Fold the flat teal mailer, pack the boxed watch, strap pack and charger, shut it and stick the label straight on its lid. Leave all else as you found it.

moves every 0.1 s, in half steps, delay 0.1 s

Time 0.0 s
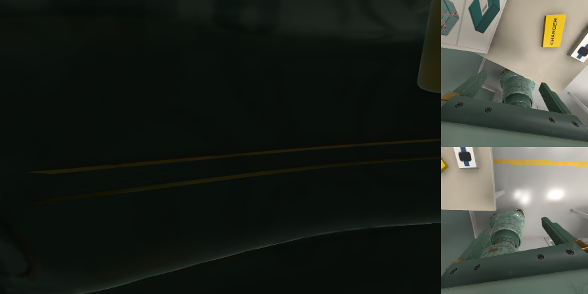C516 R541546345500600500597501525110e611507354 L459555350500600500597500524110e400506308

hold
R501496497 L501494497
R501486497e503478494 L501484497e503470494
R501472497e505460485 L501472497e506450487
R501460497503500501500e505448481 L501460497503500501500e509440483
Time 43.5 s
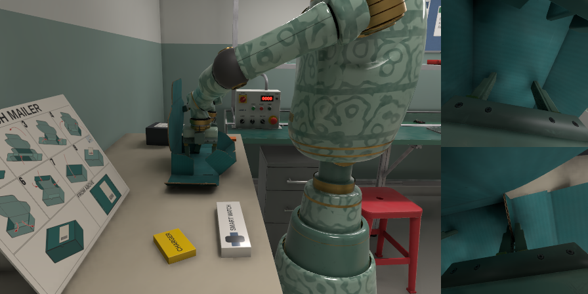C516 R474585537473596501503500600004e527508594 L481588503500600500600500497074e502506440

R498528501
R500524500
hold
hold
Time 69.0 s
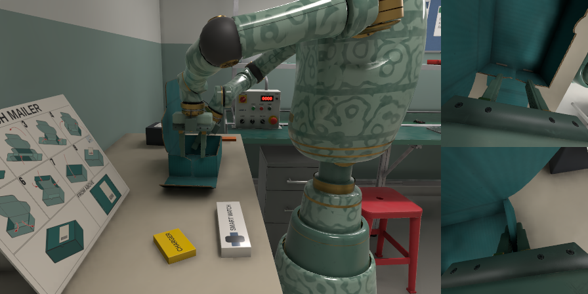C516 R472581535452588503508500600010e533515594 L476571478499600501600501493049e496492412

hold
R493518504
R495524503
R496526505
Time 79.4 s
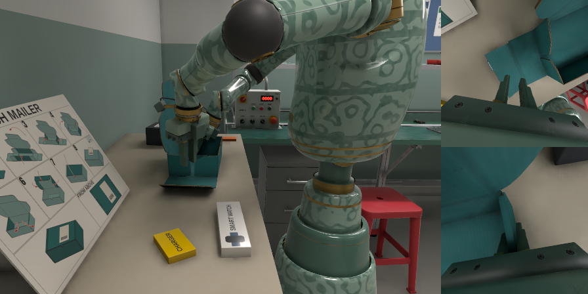C516 R472586535455589504508500600009e532516593 L475568451496598520561486578020e508489380

L495530455511442496484
L495536455511442496500
L495534459511446496500
L495522475507466496500
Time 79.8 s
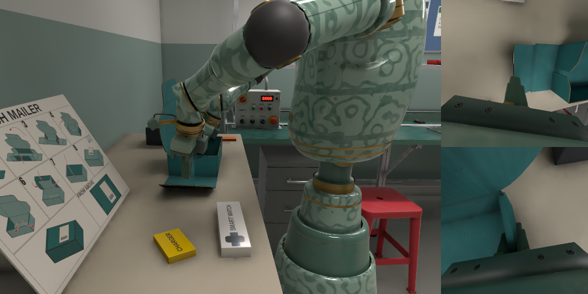C516 R472586535456589504508500600009e532516593 L474574440489596526522477595000e516491371

L498508492502488499500
hold
hold
hold
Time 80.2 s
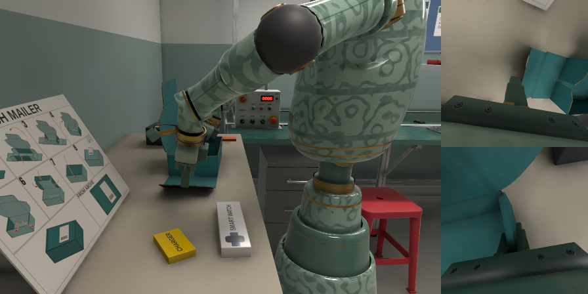C516 R472586535456590504508500600009e532516592 L474577437487595527506474596000e519493369

hold
L496502505
hold
hold
L497502502
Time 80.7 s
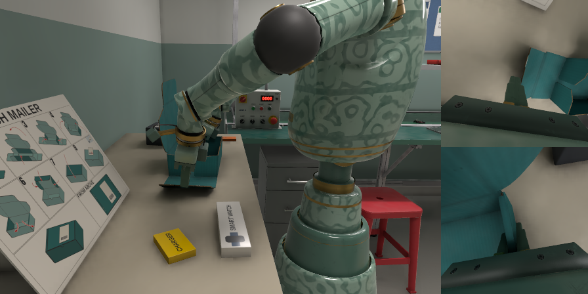C516 R472586535456590504508500600009e532516592 L474577437487595527507474596000e518493369

hold
hold
L498518504
L497536506
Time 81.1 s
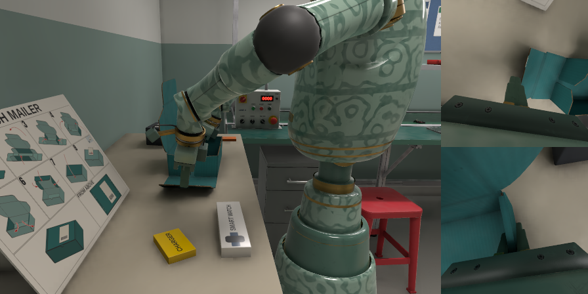C516 R472586535456590504508500600009e532516592 L473577437486595527507474596000e518493369

L495542507
L493538508
L495526524505500501500
L495512540511500503500
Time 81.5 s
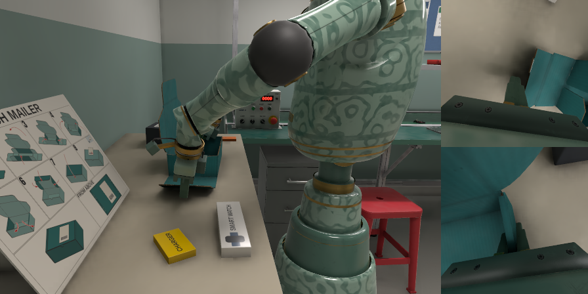C516 R472586535456590504508500600009e532516593 L473586439487595527507473596000e517498373

L496504549511498503500
L495500551512498505500
L494496557513498506500
L494492557513498506500
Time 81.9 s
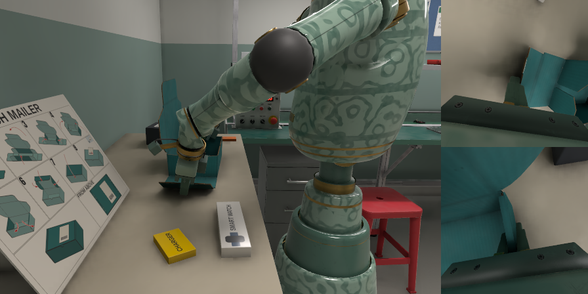C516 R472586535456590504508500600009e532516592 L472584445483592534507466594000e517500374

L493488552510496506500
L491484544508496507500e495502507
L488476539507496508500e494498506
R495524507502500511500 L488462539506496510500e493496504
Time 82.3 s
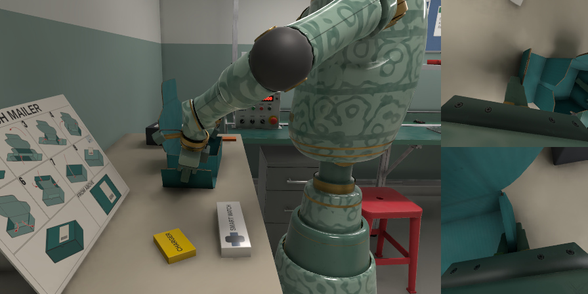C516 R472586535456590504509500600009e532516592 L472579452478589541506460591000e517500374

L491450549506496510500
L493454552504496511500
L492460558502496511500
L490466563501496509500
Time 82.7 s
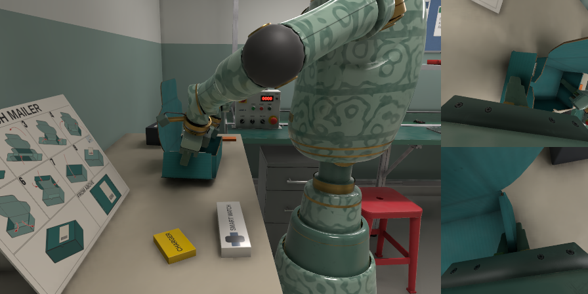C516 R472586535456590505510500600009e532516593 L471569462471586542507458590000e515499376

L494472566494498506500
L496482562486498504540
L498496540476500502540
L498506517473500502540
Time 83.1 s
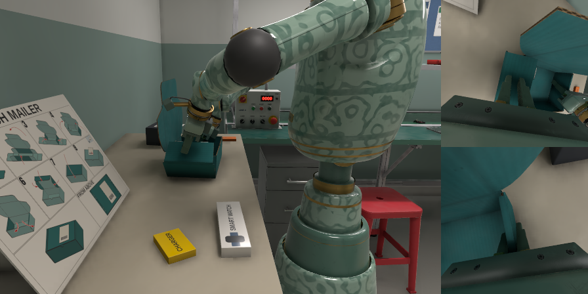C516 R472586535456590505510500600009e532516593 L471564475467588535507465593030e508499386

L498506504482500501540
L497504499494500501536
L496502500498500501500
hold
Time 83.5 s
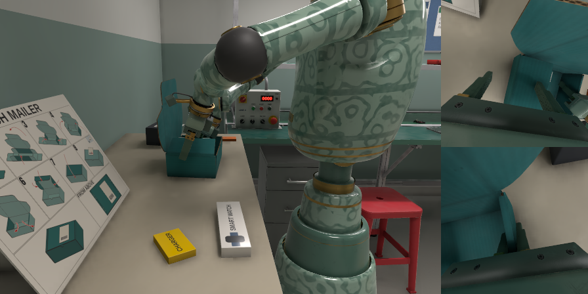C516 R472586535456590505510500600009e532516592 L471565475466591526507475597090e504498392

hold
hold
L498516520513500499490
L500530539527500498470
L502538543526500497500
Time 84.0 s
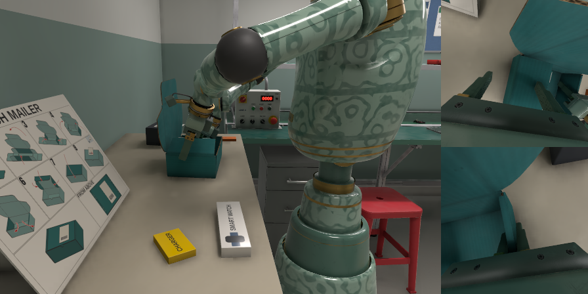C516 R472586535456590505510500600009e532516592 L470566477466590529507471596083e505500392

L500540539515500498497
L494536526496498505500
L489532509478496510489e487508545
L487530498470496513500
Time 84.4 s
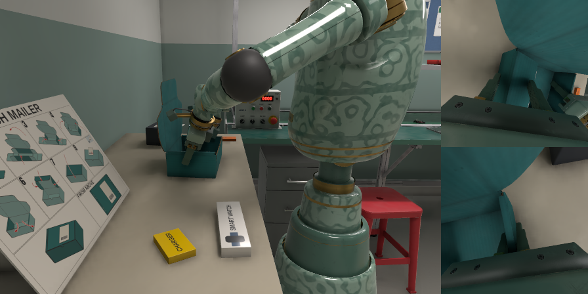C516 R472586535456590505510500600009e532516593 L470573484466586538507462592057e506507396

L485530497469498514490
L488524491469498514485
L490524490470498513490
L489524488475498510490
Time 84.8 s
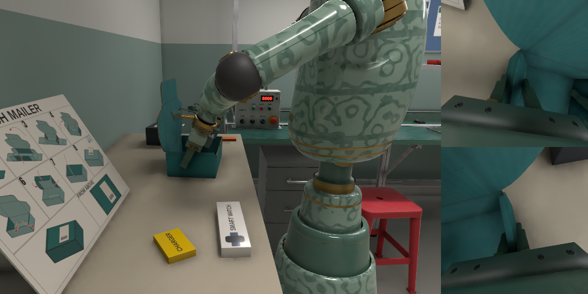C516 R472586535456590505510500600009e532516592 L469578483456588516507485599032e504508406

L487524485482498508490
L488522486490500506485
L491518489
hold
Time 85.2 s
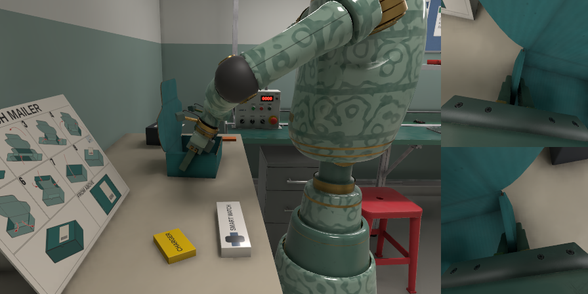C516 R472586535456589505510500600009e532516592 L468581481450587504507499600012e504510410

hold
hold
hold
L494518497
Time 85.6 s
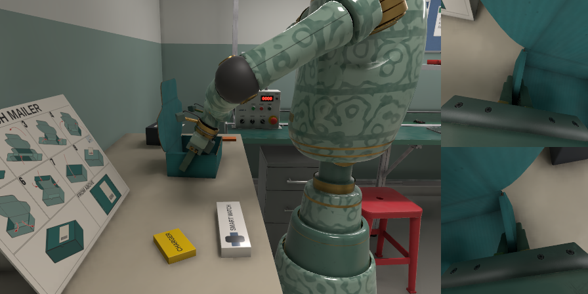C516 R472586535456589505510500600009e532516592 L468582480450587505508499600010e504510410

L494524497
L494526497
L495528496
L496528498
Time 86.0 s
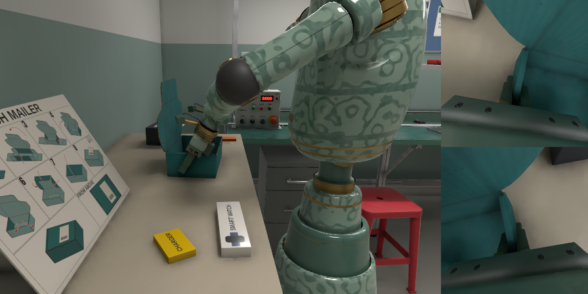C516 R472586535456589505510500600009e532516592 L467584480450586505508499600010e504511411

L496532498
L495536496
L495540496
hold
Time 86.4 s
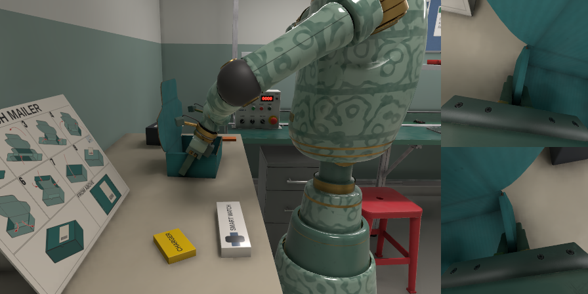C516 R472586535456589505510500600009e532516592 L467585480451587504507499600010e504512411

hold
L494534497499498503500
hold
hold
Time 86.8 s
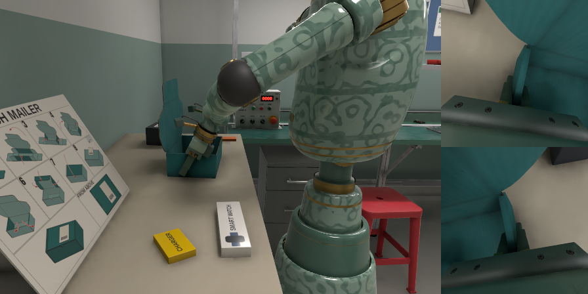C516 R472586535456589505510500600009e532516592 L467586480452588504508499600010e504512411

R494504501502496511516 L494514497500498504515e501500502
R494486501 L494496497
R493482500 L494492497
R501484497501498506500 L499490498499498503500
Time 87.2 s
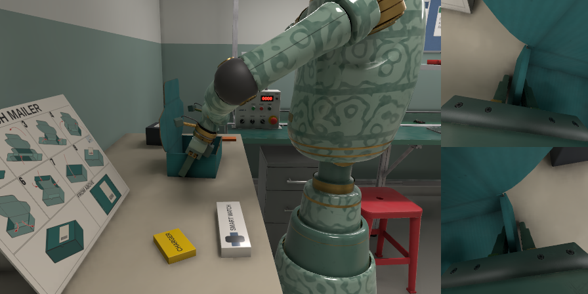C516 R472585536455589504509500600025e533516593 L467585480453588504507500600025e504511411

R523456496500500496500e497478515 L522458499499500494500
R542420497498500485500e492460526 L543420498499500487500
R551404496498500480500e492454526 L551404496499500482500
R549408502498500480505e493452525 L551408489498502480506
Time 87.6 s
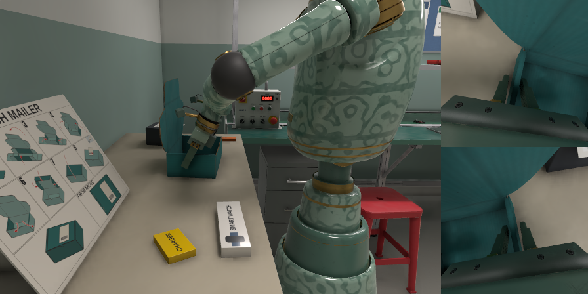C516 R476575535457590504509500600025e532512596 L471576480456590503507500600025e502506408

R545434539498498480500 L541434455494518482500
R539464579499498482504 L530464420492536486508
R533488601500498484500 L529486402491544489500
R529500606500496484510 L533498398490546490510
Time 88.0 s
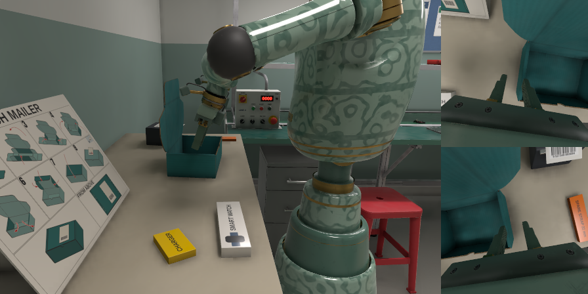C516 R485561543470595502508500600034e536501606 L480561471467594505521502598033e502496396

R529506606500496484500 L535504397490546490500
R527508607500498484511 L535506397490546490509
R527508607500498484500 L535506397490546490500
R526510605500496484500 L535506397491546492509
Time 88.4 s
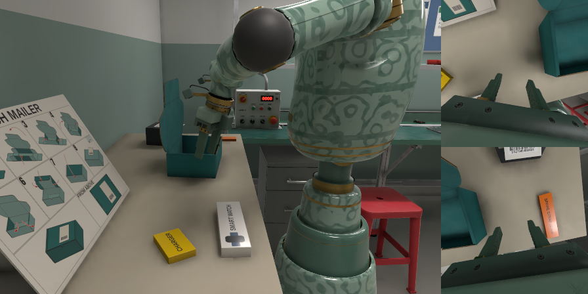C516 R491561567481598501505500600055e551491616 L487562448476597508553506585052e513492374

R526524601500496484500 L535506397491546492500
R523544588500496484509 L535508397490546490510
R514572557502496483500 L534508399490546490500
R507588524500496484500 L533508398490546490500
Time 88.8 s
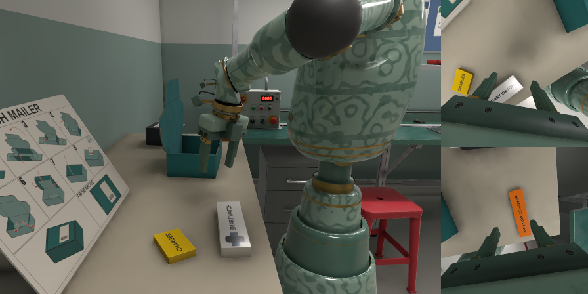C516 R496567588492600500502500600064e560486620 L494563426485599508579507561071e530487358

R502560503 L532516399490548490500
R502522499 L529530407490552490509
R502502499502500499500 L522558439490552490500
L510580469491548492500
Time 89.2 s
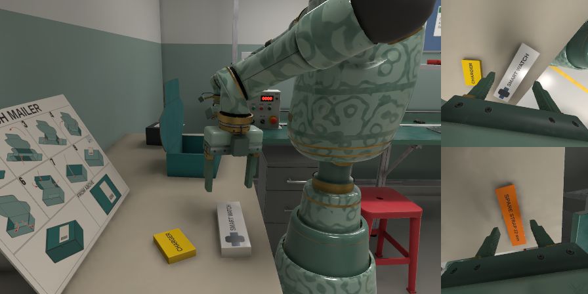C516 R497579591500600500500500600064e557491618 L501567405494600505596504528080e545483350

L501558490493530495500
L499520498
hold
hold
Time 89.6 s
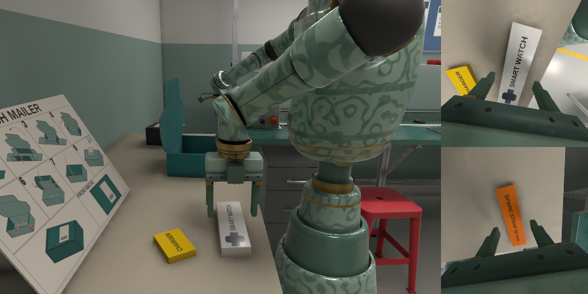C516 R497579591500600500500500600064e556491617 L502578401499600500600501506080e542487352

hold
hold
L502498499
hold
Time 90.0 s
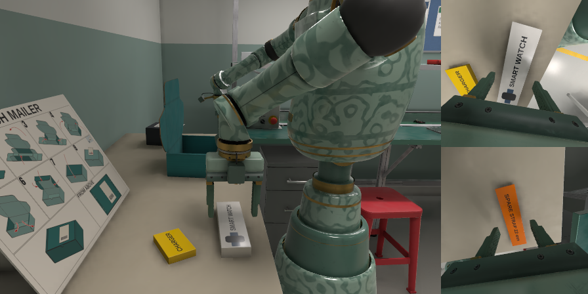C516 R497579591500600500500500600064e556491617 L502578401499600500600501506080e542487352

hold
hold
R496516498 L499512505499502498500
R494530494 L499522510e476508511
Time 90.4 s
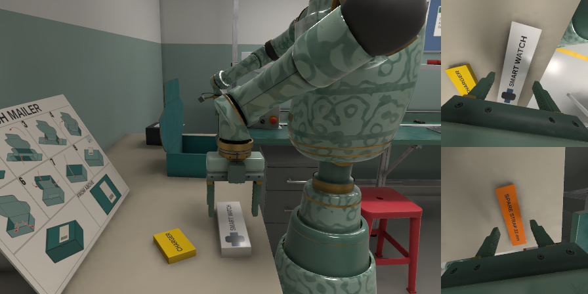C516 R497579591500600500500500600064e556491617 L502578401499600500600501506080e543486352

R495532496 L499526510
R497524499 L499520503
R500512500 L503512501
R502504499
